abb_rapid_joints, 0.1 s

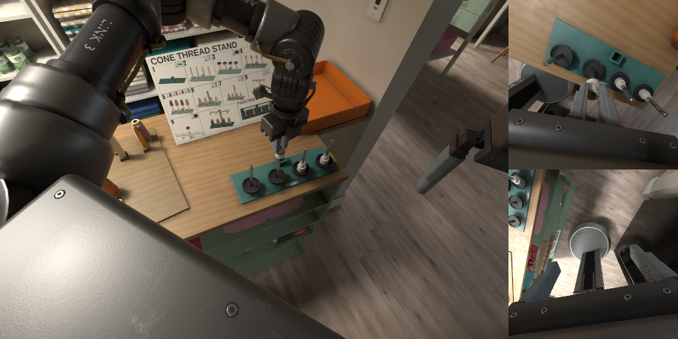R joints 132 24 -91 129 -76 39 -160, 362 -137 1269, 0 0 -100, 0 -100 0, 110. L joints 106 21 -118 103 -68 8 53, 523 184 1037, 3 5 -100, 89 -45 0, 17. Torso joints 838. Base. Head 29 54. Camera 114 35 1524, 51 29 -81, 49 -87 0
T_ROB_R: MoveAbsJ [132.0,24.0,-91.3,129.5,-75.6,39.3,-159.8], vmax, fine, tool0;
T_ROB_R: g_MoveTo 110.0;
T_ROB_L: MoveAbsJ [106.2,21.0,-117.7,102.7,-67.9,8.2,53.0], vmax, fine, tool0;
T_ROB_L: g_MoveTo 16.6;
Set_torso [837.7];
Set_base [0.0,0.0,0.0];
Set_head [29.3,54.2];

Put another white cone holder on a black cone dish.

T_ROB_R: MoveAbsJ [132.0,24.0,-91.3,129.4,-75.6,39.3,-159.8], vmax, fine, tool0;
T_ROB_L: MoveAbsJ [104.2,20.7,-118.3,101.9,-67.0,6.5,52.6], vmax, fine, tool0;
T_ROB_L: g_MoveTo 0.0;
Set_base [-0.1,0.0,0.0];
